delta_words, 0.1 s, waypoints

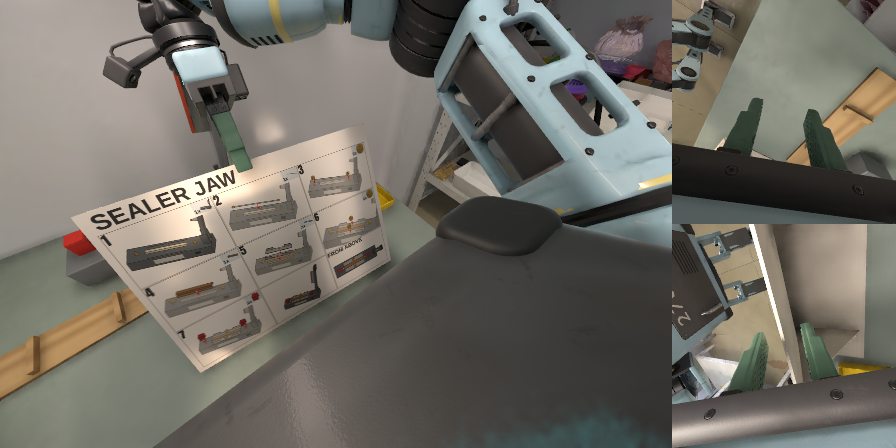R -139 202 276, 26 87 -43, -45 50 74, 35. L -431 321 -74, 8 99 13, -83 -1 55, 43. Base. Head -36 51. Camera 467, 0 78 62, 100 0 0

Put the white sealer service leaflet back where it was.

R right 6 up 22 away 6 tipaway 0 L right 0 tipaway 0 B500500500 E502500
